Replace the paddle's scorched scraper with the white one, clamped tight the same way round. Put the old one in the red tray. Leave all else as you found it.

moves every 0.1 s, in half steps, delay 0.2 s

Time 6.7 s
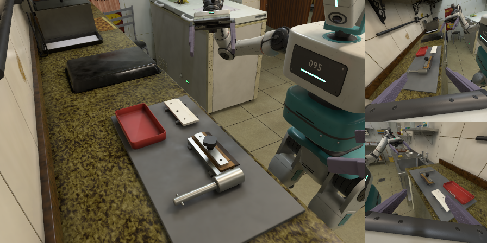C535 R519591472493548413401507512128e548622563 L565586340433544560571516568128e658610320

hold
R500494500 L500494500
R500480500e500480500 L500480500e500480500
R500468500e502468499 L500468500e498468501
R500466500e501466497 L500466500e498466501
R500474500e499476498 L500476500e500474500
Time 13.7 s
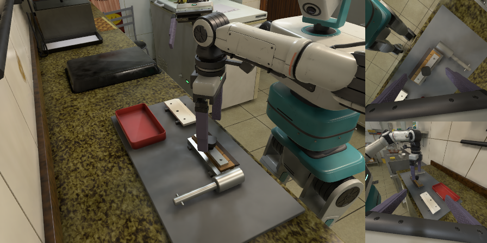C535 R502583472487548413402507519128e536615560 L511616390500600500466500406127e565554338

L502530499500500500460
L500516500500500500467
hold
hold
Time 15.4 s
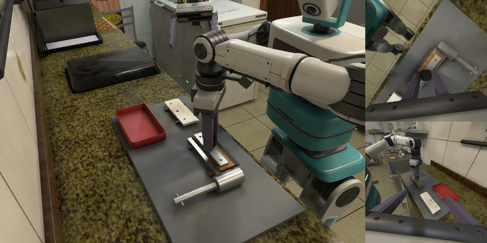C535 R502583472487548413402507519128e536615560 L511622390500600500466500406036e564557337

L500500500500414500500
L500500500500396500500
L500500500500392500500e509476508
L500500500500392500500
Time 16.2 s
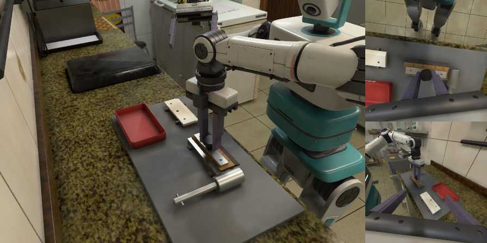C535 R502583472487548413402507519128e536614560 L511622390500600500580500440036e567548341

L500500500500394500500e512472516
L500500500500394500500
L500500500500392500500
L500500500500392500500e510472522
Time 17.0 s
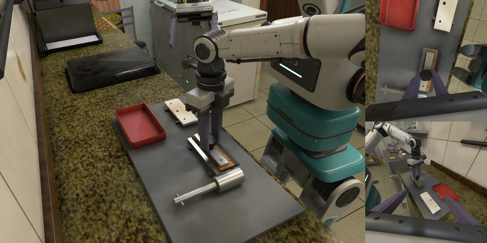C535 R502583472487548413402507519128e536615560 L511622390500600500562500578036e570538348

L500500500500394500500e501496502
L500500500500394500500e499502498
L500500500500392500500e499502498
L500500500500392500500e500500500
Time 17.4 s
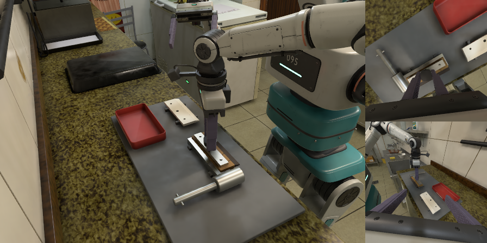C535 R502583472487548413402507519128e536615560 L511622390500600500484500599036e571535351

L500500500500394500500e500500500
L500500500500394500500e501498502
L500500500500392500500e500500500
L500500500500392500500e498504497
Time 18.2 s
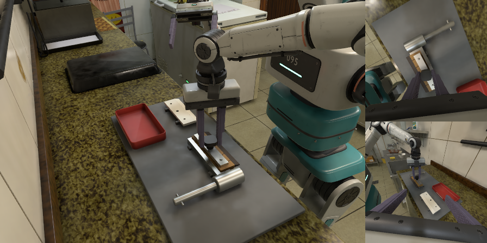C535 R502583472487548413402507519128e536615560 L511622390500600500404500474036e572534352

L500500500500500500500
L500500500500500500512
hold
hold
hold
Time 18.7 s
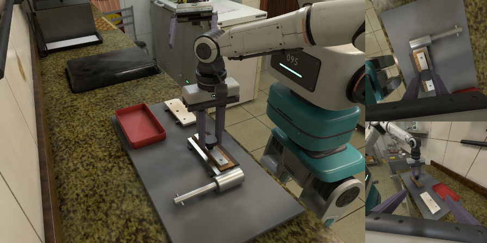C535 R502583472487548413402507519128e536615560 L511622390500600500405500470036e572533352

L500500500500506500500
L500500500500544500500
L500500500500582500500
L500500500500598500500
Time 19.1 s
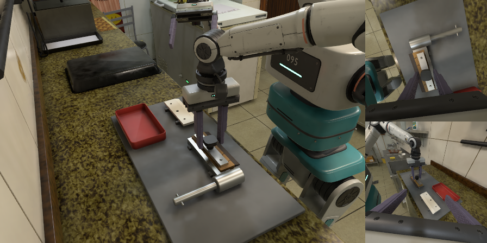C535 R502583472487548413402507519128e536615560 L511622390500600500403500477048e572535351

L500500500500602500500
L500500500500602500500
L500500500500602500500
L500500500500602500500
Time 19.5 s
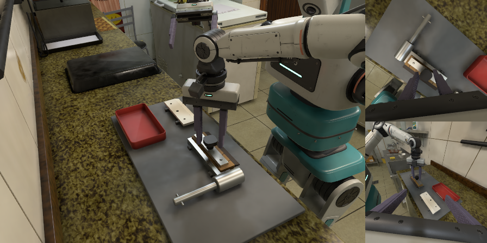C535 R502583472487548413402507519128e536615560 L511622390500600500413500549048e569541345

L500500500500602500500
L500502500500602500500e493520488
L500502500500600500500
L500500500500602500500
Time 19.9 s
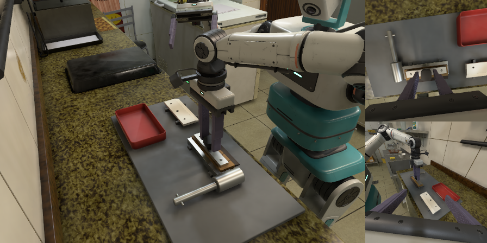C535 R502583472487548413402507519128e536615560 L511622390500600500464500593048e568546342

L500500500500602500500
L500500500500602500500
L500500500500602500500e494516494
L500500500500602500500
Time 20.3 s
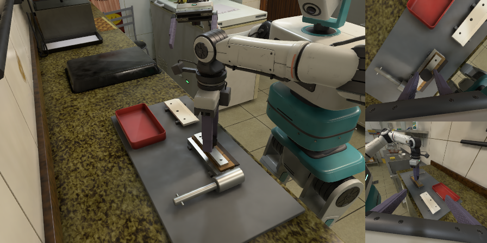C535 R502583472487548413402507519128e536615560 L511622390500600500549500587048e566552339

L500500500500602500500
L500500500500602500500
L500500500500600500500
L500500500500600500500e495514499
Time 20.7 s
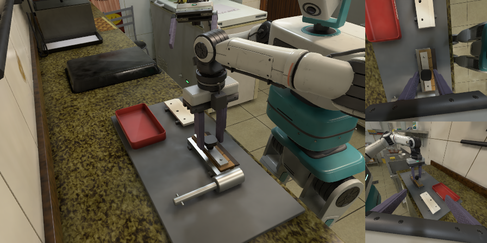C535 R502583472487548413402507519128e536615560 L511622390500600500596500526048e564557337

L500500500500602500500
L500500500500602500500
L500500500500602500500
L500500500500602500500e495512499
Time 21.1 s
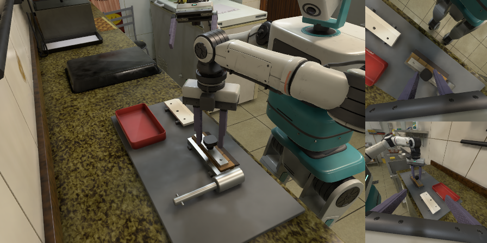C535 R502583472487548413402507519128e536615560 L511622390500600500587500451048e563561336

L500500500499602498500
L500500500498602501500
L500502500498594501500
L500500500500558500500
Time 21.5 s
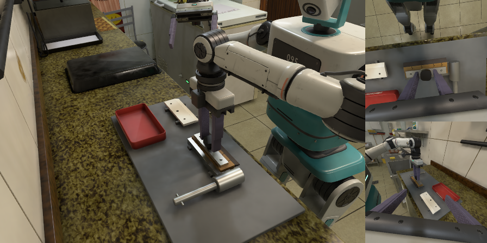C535 R502583472487548413402507519128e536615560 L511622390500600500527500404048e562564336

L500500500500520500500
hold
L500500500500500500460
L500500500500500500460
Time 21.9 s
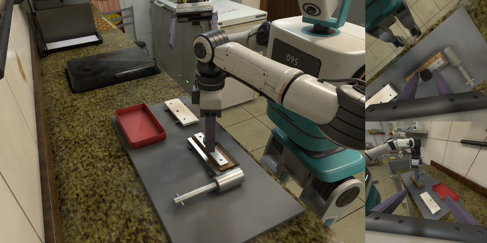C535 R502583472487548413402507519128e536615560 L511622390500600500491500400048e561565336

L500500500500500500460
L500500500500500500460
L500500500500500500490
L500500500500498500490
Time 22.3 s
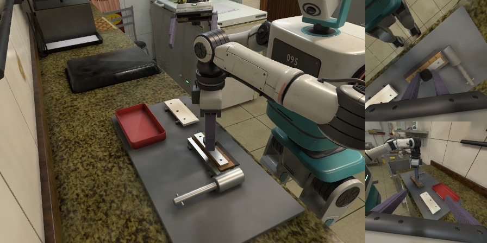C535 R502583472487548413402507519128e536615560 L511622390500600500491500400036e561565336

L500500500500492500490
L500500500500456500500e504486502
L500500500500418500500
L500500500500402500500
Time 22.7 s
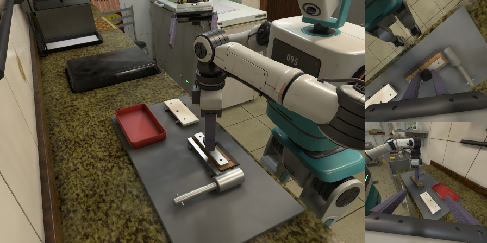C535 R502583472487548413402507519128e536615560 L511622390500600500498500400036e562564336

L500500500500398500500
L500500500500398500500e506482503
L500500500500398500500
L500500500500398500500
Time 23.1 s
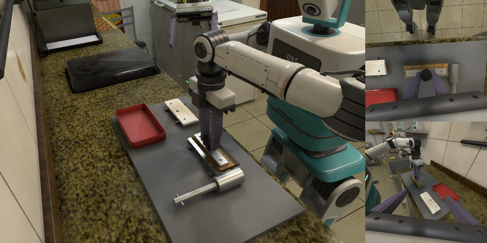C535 R502583472487548413402507519128e536615560 L511622390500600500567500425036e563561336

L500500500500398500500
L500500500500398500500e507478505
L500500500500398500500
L500500500500398500500
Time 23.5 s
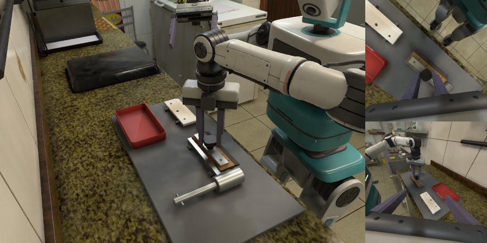C535 R502583472487548413402507519128e536614560 L511622390500600500600500494036e564557337

L500500500500398500500
L500500500500398500500e508476507
L500500500500398500500
L500500500500398500500
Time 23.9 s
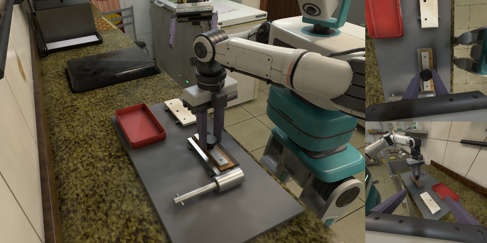C535 R502583472487548413402507519128e536615560 L511622390500600500581500559036e565554338

L500500500500398500500
L500500500500398500500e511474512
L500500500500398500500
L500500500500398500500
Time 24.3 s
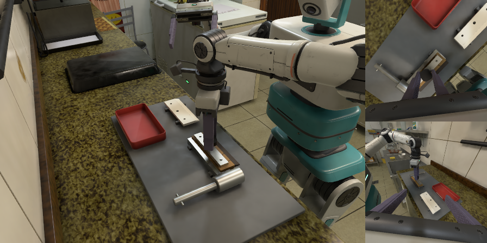C535 R502583472487548413402507519128e536615560 L511622390500600500516500599036e566549340

L500500500500398500500
L500500500500398500500
L500500500500398500500e511470519
L500500500500398500500
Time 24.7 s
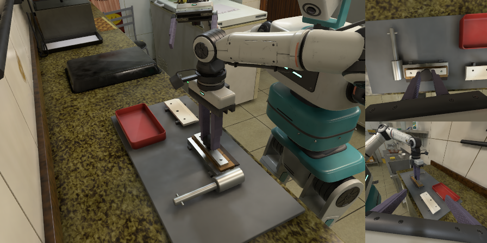C535 R502583472487548413402507519128e536615560 L511622390500600500433500575036e569543344

L500500500500398500500
L500500500500398500500
L500500500500406500500
L500500500500442500500
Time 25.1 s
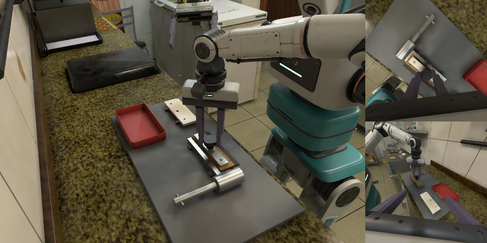C535 R502583472487548413402507519128e536615560 L511622390500600500401500515036e570538348

L500500500500480500500
hold
hold
L500500500500500500512
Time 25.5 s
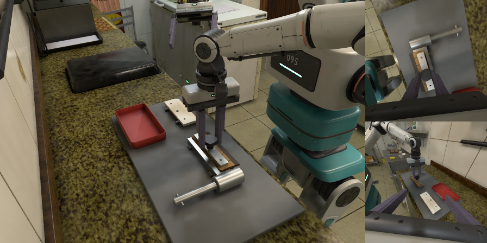C535 R502583472487548413402507519128e536615560 L511622390500600500405500470036e572535351

hold
hold
hold
hold
hold
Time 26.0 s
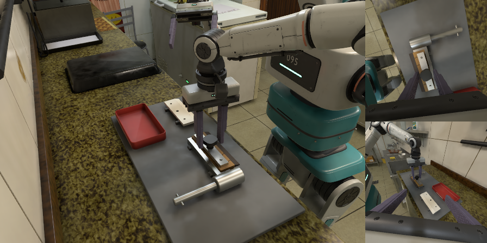C535 R502583472487548413402507519128e536615560 L511622390500600500405500470048e572535351

L500500500500524500500
L500500500500566500500
L499500498500592500500
L499500498500600500500e492522482
L500500500500602500500
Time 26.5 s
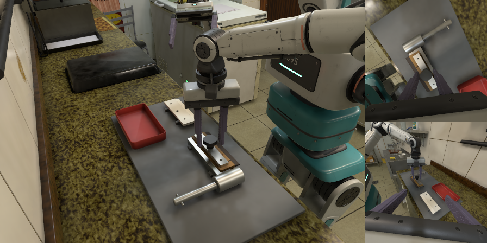C535 R502583472487548413402507519128e536615560 L511622390500600500401500512048e570538347

L501500502500602500500
L500500500500602500500
L500500500500602500500
L500500500501602502500
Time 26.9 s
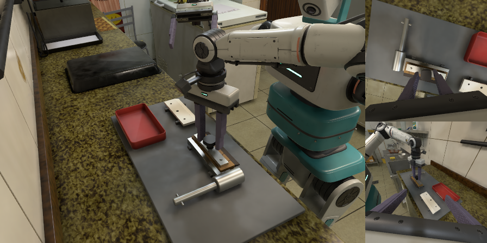C535 R502583472487548413402507519128e536615560 L511622390500600500439500579048e568544343

L500500500501602502500e495520487
L500500500500602500500
L500500500500602500500
L500500500500602500500
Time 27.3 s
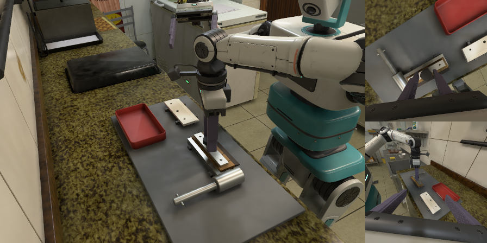C535 R502583472487548413402507519128e536615560 L511622390500600500503500600048e567548341

L500500500500602500500e494518494
L500500500500600500500
L500500500500600500500
L500502500500602500500
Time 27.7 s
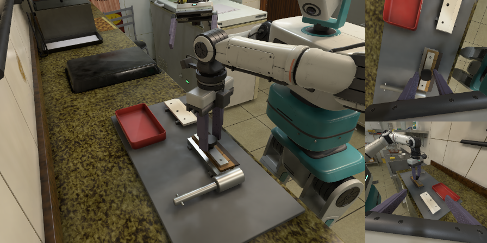C535 R502583472487548413402507519128e536615560 L511622390500600500579500562048e565554338

L500500500500602500500e494516494
L500500500500602500500
L500500500500602500500
L500500500500602500500
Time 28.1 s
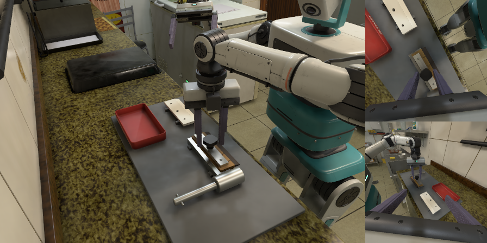C535 R502583472487548413402507519128e536615560 L511622390500600500599500488048e564558337

L500500500500602500500e495514499
L500500500500602500500
L500500500500602500500
L500500500500602500500
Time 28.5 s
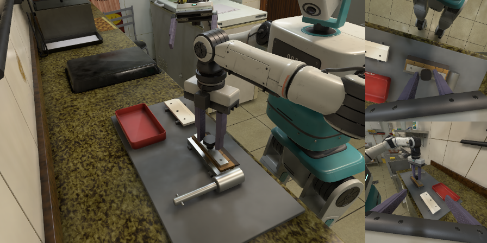C535 R502583472487548413402507519128e536615560 L511622390500600500561500421048e562562336

L500502500498602501500e496510500
L500500500498578501500
L500500500500536500500
hold
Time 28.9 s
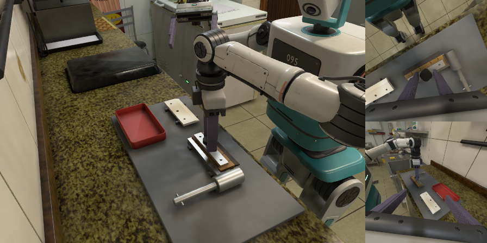C535 R502583472487548413402507519128e536615560 L511622390500600500495500400048e562565336

L500500500500500500500
L500500500500500500460
L500500500500500500460
L500500500500500500460
hold
L500500500500500500464
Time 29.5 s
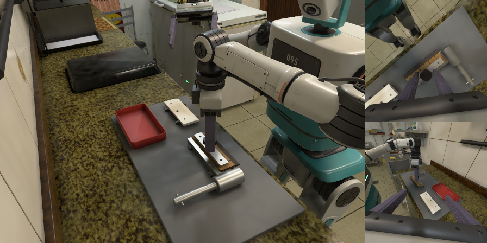C535 R502583472487548413402507519128e536615560 L511622390500600500491500400048e561565336

hold
L500500500500476500500
L500500500500434500500
L500500500500406500500
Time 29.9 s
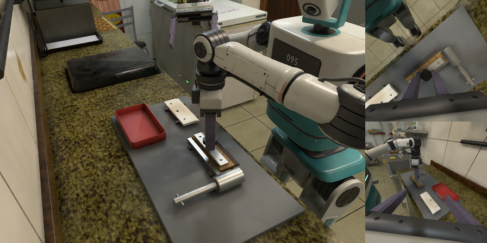C535 R502583472487548413402507519128e536615560 L511622390500600500493500400036e561565336

L500500500500400500500e506480503
L500500500499398498500
L500500500499398498500
L500500500500398500500
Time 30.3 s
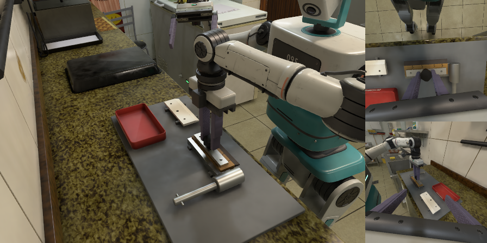C535 R502583472487548413402507519128e536615560 L511622390500600500559500419036e562562336

L500500500500398500500e506480503
L500500500500398500500
L500500500500398500500
L500500500502398499500e507480505
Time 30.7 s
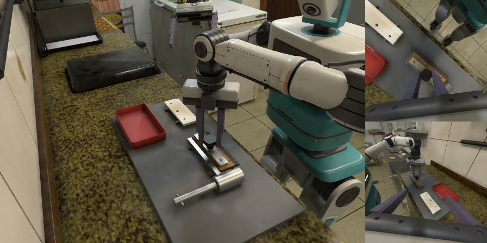C535 R502583472487548413402507519128e536615560 L511622390500600500600500494036e564558337

L500500500502398499500
L500500500500398500500
L500500500500398500500
L500500500500398500500e509476508
